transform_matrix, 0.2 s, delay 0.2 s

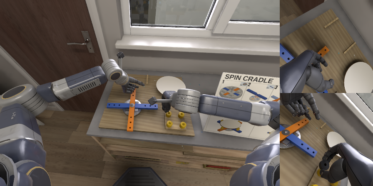R 426 -131 121, 0 0 -100, 100 0 0, 26, tips 15 26 124, 24 66 125, 7 67 125, -10 43 56, -22 42 51. L 560 4 139, 19 -83 -53, -38 -56 74, 26, tips 15 -18 124, 15 -74 125, 6 -43 74, -10 -40 66, -21 -39 59. Base. Head 0 50. Camera 112 0 604, 65 0 -76, 0 -100 0
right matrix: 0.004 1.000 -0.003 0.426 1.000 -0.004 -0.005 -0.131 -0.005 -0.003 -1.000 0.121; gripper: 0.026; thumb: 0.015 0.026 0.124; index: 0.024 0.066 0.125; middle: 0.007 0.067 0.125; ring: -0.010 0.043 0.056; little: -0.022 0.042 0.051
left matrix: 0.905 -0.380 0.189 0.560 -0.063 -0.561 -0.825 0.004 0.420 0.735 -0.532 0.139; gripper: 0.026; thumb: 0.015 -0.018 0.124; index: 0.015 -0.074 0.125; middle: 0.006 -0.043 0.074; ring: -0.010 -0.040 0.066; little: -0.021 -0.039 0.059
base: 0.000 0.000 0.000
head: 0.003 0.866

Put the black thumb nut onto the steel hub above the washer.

right matrix: -0.051 0.999 -0.003 0.431 0.999 0.051 -0.005 -0.113 -0.005 -0.004 -1.000 0.119; gripper: 0.011; thumb: 0.016 0.035 0.122; index: 0.023 0.061 0.124; middle: 0.007 0.062 0.123; little: -0.021 0.041 0.052
left matrix: 0.761 -0.635 0.133 0.542 -0.260 -0.486 -0.835 0.050 0.595 0.600 -0.535 0.126; gripper: 0.027; index: 0.015 -0.076 0.125; middle: 0.006 -0.043 0.075; ring: -0.010 -0.040 0.067; little: -0.021 -0.039 0.060
